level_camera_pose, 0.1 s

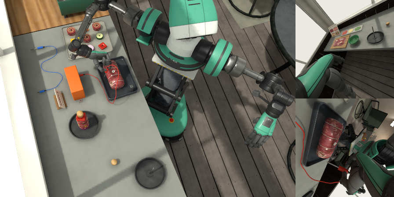R -92 1241 749, 58 36 -73, 65 32 69, 1, tips 18 36 105, 19 57 108, 6 45 62, -10 43 56, -22 42 51. L 588 1087 368, 0 100 0, 44 0 90, 96, tips 15 12 123, 21 -106 124, 4 -106 125, -13 -107 122, -28 -104 102. Base. Camera 1422, 9 90 43, 99 -10 0
R477810437558536427565532569001t500500500i500500500m500500500r500500500l500500500 L647772342500600500544500590096t500500500i500500500m500500500r500500500l500500500 B500500500

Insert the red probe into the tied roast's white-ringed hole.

R481808445555527421579513560000t502519488i504480486m500499500
